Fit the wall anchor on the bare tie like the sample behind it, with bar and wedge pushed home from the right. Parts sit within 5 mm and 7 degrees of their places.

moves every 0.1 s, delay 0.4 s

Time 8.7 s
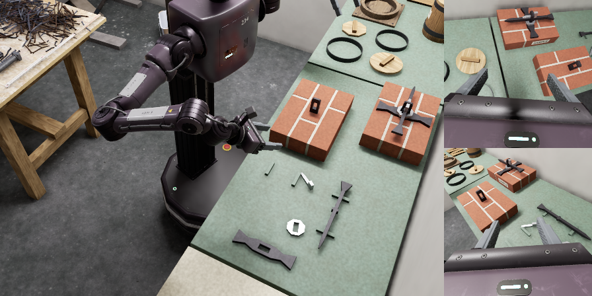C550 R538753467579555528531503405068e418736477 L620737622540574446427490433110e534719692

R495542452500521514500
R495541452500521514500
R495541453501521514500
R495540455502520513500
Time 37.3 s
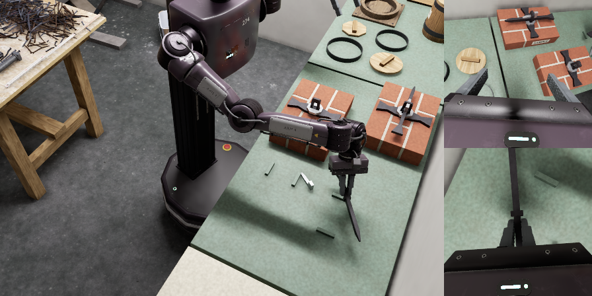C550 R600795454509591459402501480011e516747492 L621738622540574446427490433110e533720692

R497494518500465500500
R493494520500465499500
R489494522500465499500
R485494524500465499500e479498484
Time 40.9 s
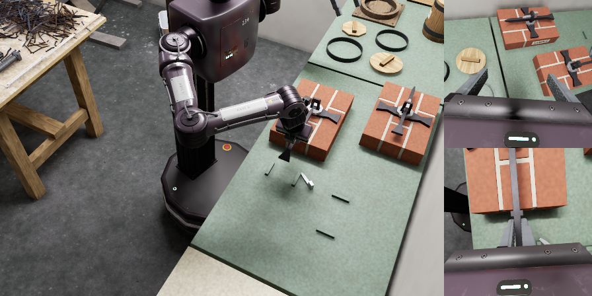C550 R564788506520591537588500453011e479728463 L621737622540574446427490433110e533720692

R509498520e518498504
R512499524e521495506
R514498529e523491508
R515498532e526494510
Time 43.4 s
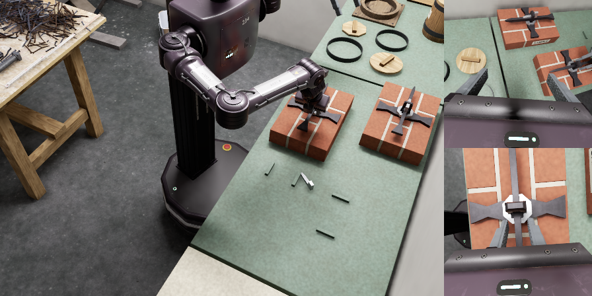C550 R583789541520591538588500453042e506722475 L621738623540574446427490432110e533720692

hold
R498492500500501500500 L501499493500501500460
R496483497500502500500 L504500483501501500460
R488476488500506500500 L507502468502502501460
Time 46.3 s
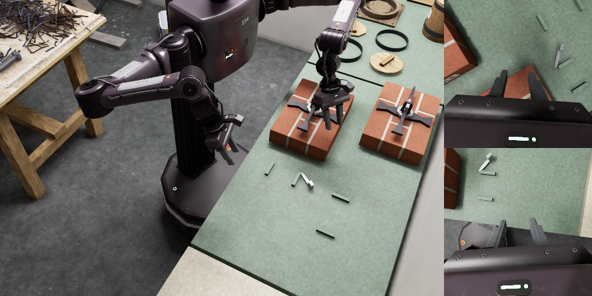C550 R508766465540591487469500405041e408718483 L594781505519589458410499456038e612711597

L479521458502503501500
R500499502 L480520461502503500500
L485514471
L491508482500501500500
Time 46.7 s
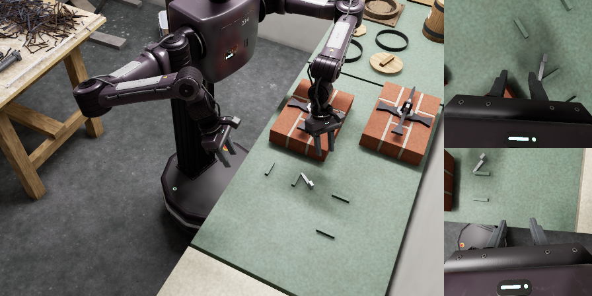C550 R507765464540591486467500405041e408718483 L584791485516591461408499461038e603716576

L497504493500501501500
L499500499
hold
hold
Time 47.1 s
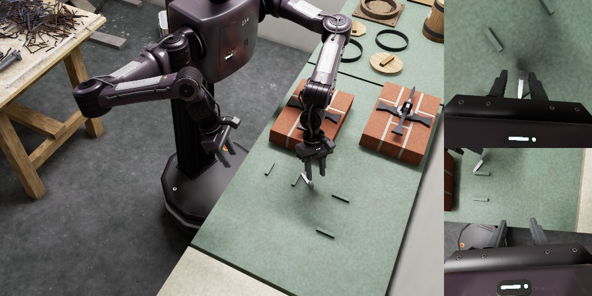C550 R507765464540591486467500406041e408718483 L577798470515592464407501464038e592719563

hold
hold
R501500502 L500499503
R501500503
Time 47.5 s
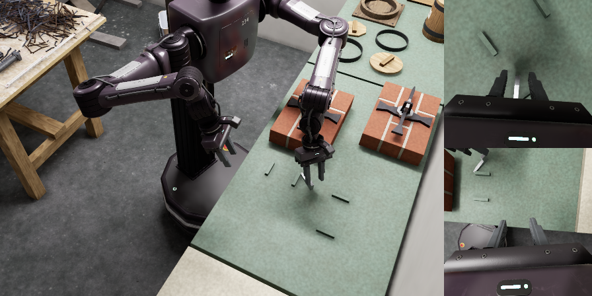C550 R507765464540591486467500405041e408718483 L576799468514592464406500465038e591719562

R501499503
hold
hold
L499505502
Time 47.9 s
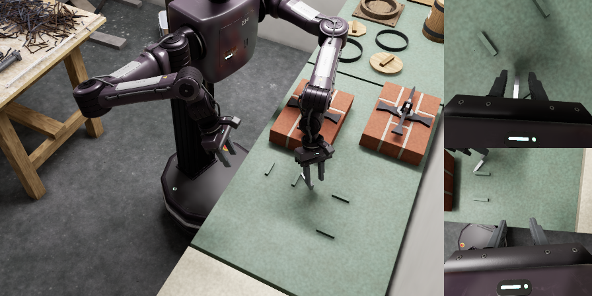C550 R507765464540591486467500406041e409718483 L576799468514592464406500465038e592719562

L499512502
L499517502
L499518502
L499517502
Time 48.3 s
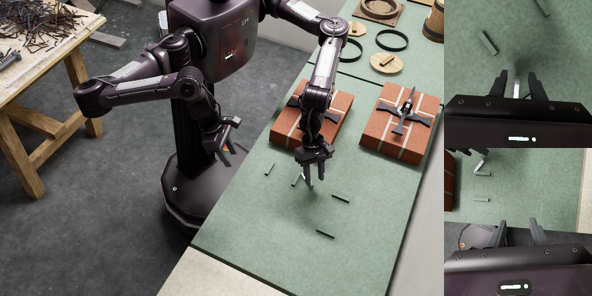C550 R507765465540591486467500405041e409718483 L576800469514592464406500465038e592720562

L500512501500499499462
L500507501
L500503502
L500501502
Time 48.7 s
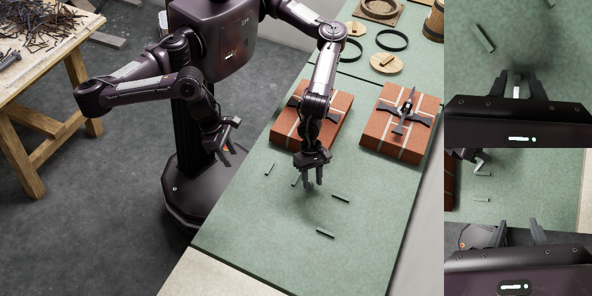C550 R507765464540591486467500405041e409718483 L576808469514592464406500465038e591724562

hold
hold
hold
hold
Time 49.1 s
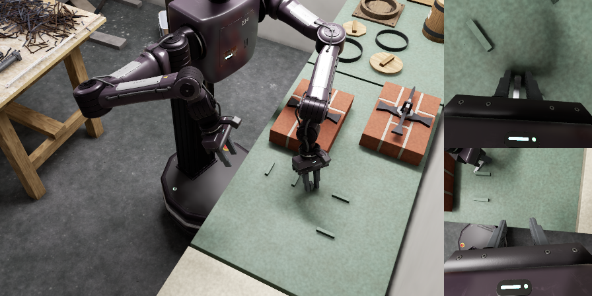C550 R507765465540591486467500405041e409718483 L576810469515592464407501464011e590725561

L500492502
L500483504500502500500
L499472511500505500500
L497464520500508501500
L496461529500512501500
L495463535500514500500
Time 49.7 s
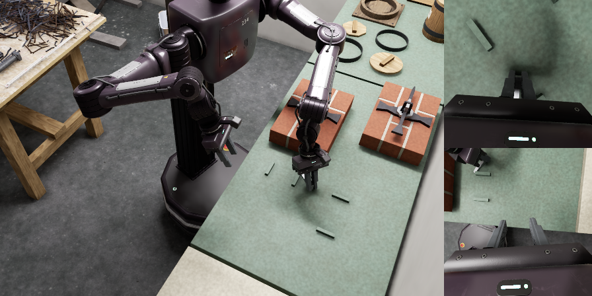C550 R507765464540591486467500405041e409718483 L576808469515592464407501464010e591724562

L495466538500516500500
L495469540500517500500
L494472540500517501500
L495474541501517500500
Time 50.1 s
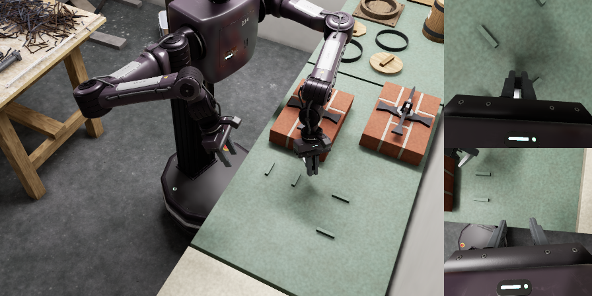C550 R507765465540591486467500405041e409718483 L575793478509592462402500478010e601715573

L496477542501518500500
L497482542501518501500
L499491542500518501500
L502500541500517500500
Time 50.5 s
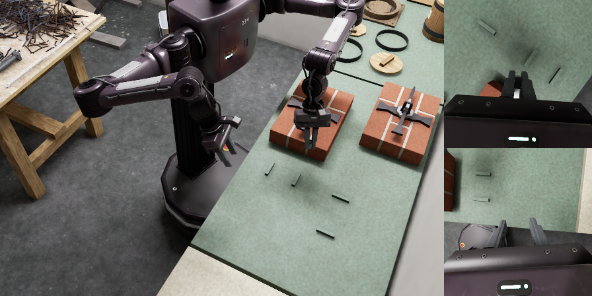C550 R507765465540591486467500405041e409718483 L572780495499592460400500503010e609709589

L505513537501516500500
L506522531501513500500
L505520522500509500500
L504512514500506500500
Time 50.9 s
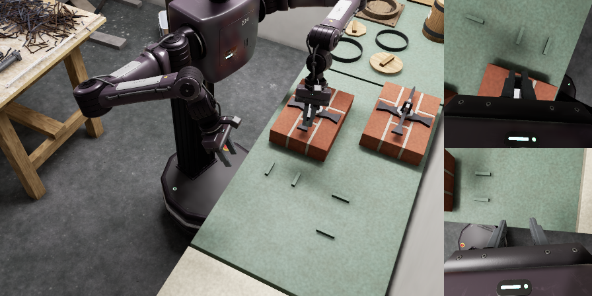C550 R507765465540591486467500405041e409718483 L572774513489592462405500530010e614709607

L502505507
hold
hold
hold
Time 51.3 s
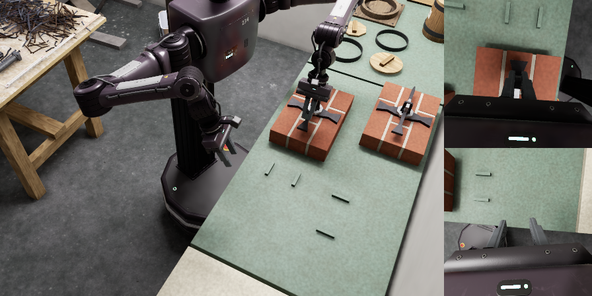C550 R507765465540591486467500405041e409718483 L574782525482592465411500546010e615714617

L502500504
L504500507
L505500510
L505500512
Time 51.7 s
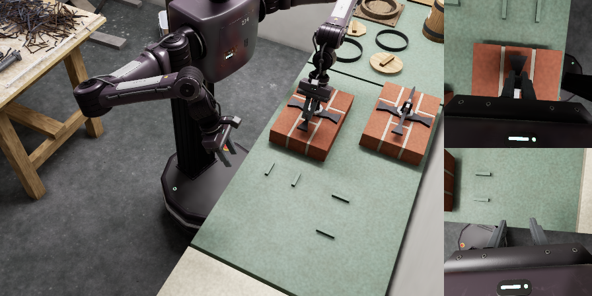C550 R507765465540591486467500405041e409718483 L574783526482592466412500547010e615714618

L505500514500500501500
L506500514
L507500514
L508500515
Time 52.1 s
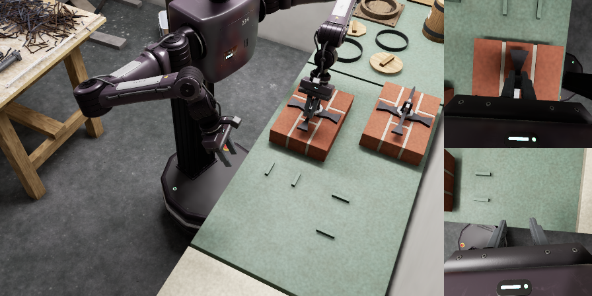C550 R507765465540591486467500405041e409718483 L577784529482592466412500547010e615714622

L508500516
L507500515
L505500511
L503500508
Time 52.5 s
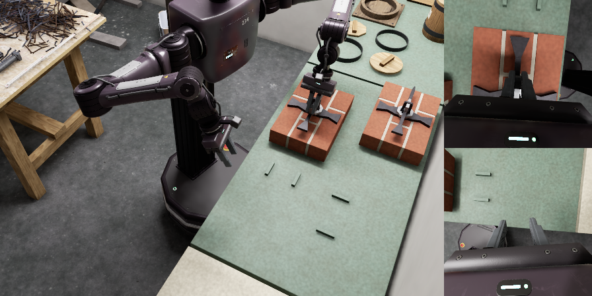C550 R507765465540591486467500405041e409718483 L580784535481592466412500547010e614715630

L502500506
L502500505
L501499504
hold
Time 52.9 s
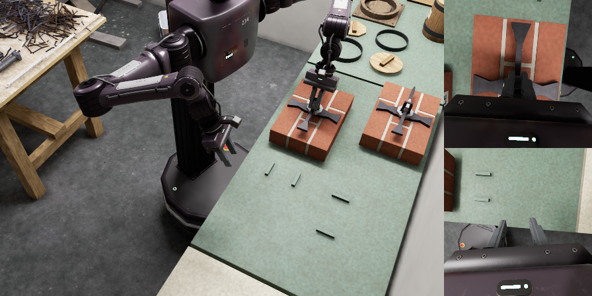C550 R507765465540591486467500405041e409718483 L582784540481592466412499547010e613716636

hold
hold
L501500503500500499528
L500500502
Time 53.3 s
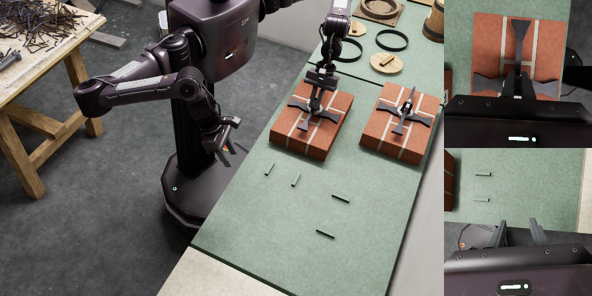C550 R507765464540591486467500406041e409718483 L582784540481592465412499547010e612716637

hold
hold
hold
hold
hold
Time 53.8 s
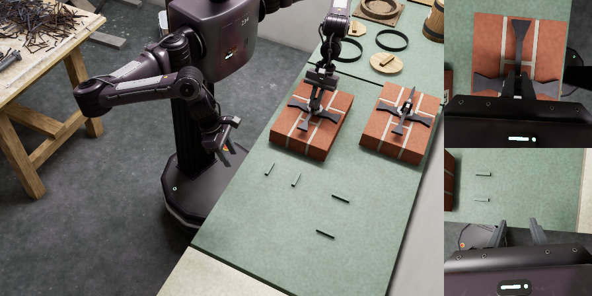C550 R507765465540591486467500405041e409718483 L583784541482592465412500547024e613716637

hold
hold
L500494500500500500540
L500486499500499500540
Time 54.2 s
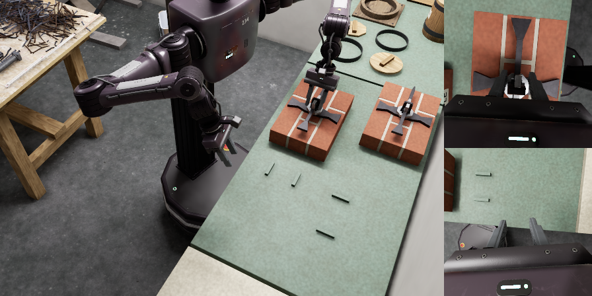C550 R507765465540591486467500405041e409718483 L583784541482592465412500547038e613716637

L500476495500497500540
L500468489499494501537e501486490
L502463482499491501500
L502462478499488500500
L501466477499488500500
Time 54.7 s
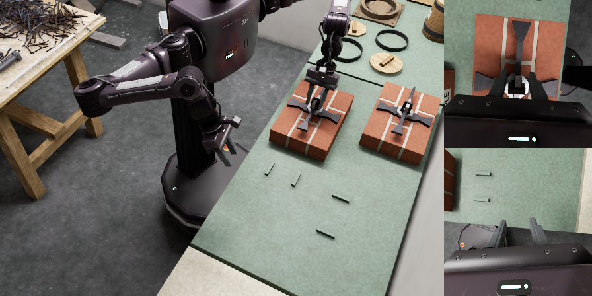C550 R507765465540591486467500405041e409718483 L583780540482592465411500546050e613714635

L501472480498490500500e500484482
L501480486498493500500e498483489
L501487493499496500500e498487493
L500494498500498500500e499493496
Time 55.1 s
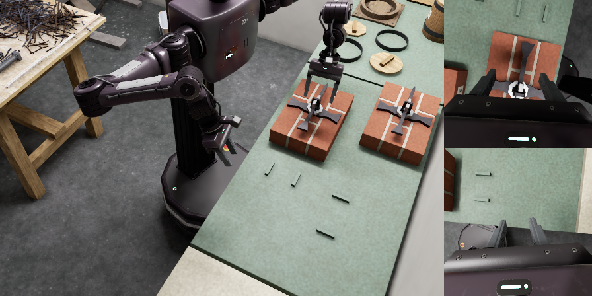C550 R507765465540591486467500405041e409717483 L583764531487591462405500532079e614707627

hold
hold
hold
hold
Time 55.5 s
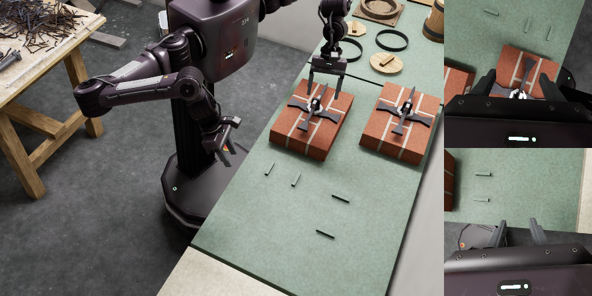C550 R507765465540591486467500405041e409717483 L584757526490591459403500523079e613701624

hold
hold
hold
hold
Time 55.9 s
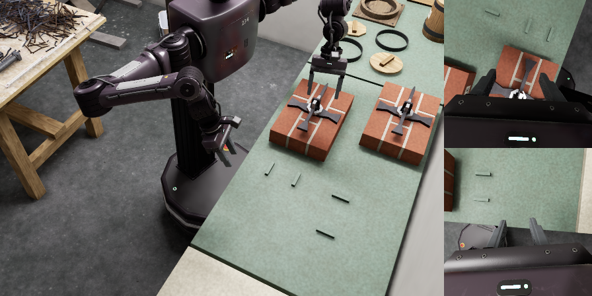C550 R507765465540591486467500405041e409718483 L584757526491591459403500523079e613701624

hold
hold
hold
hold
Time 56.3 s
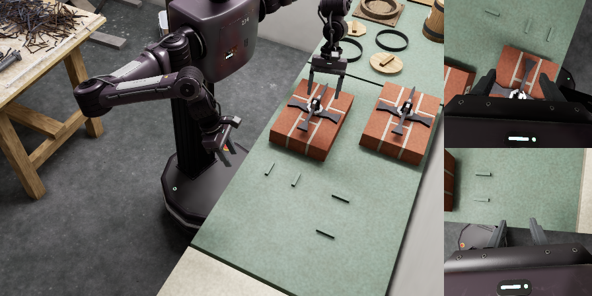C550 R507765465540591486467500405041e409718483 L584757526491591459403500523079e613701624

done
